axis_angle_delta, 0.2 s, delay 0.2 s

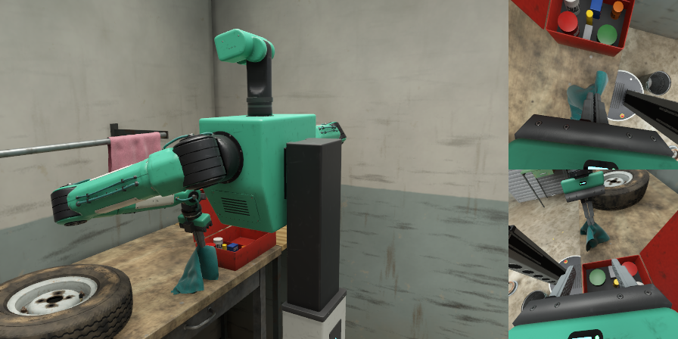R 347 -274 204, 0 79 -62, 100 0 0, 70. L 352 -68 149, 1 -31 -95, -100 -5 0, 2. Base. Camera -548 971 656, 53 -83 -17, -84 -54 -2

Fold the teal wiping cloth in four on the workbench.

right position: 0.0 0.0 0.0
left position: 0.7 0.7 5.0; rotation: 0.60 0.03 -0.80 2.6; gripper: 0.2
base: 0.0 0.0 0.0
